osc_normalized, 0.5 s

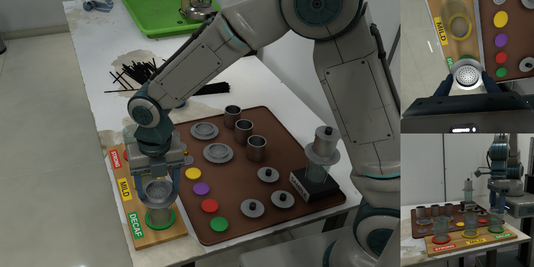R 353 340 119, 0 0 -100, -3 -100 0, 68. Camera -229 427 743, 74 -23 -63, -29 -96 2

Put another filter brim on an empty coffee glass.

[0.055, -0.061, 0.144, 0.000, 0.000, 0.000, -0.24]
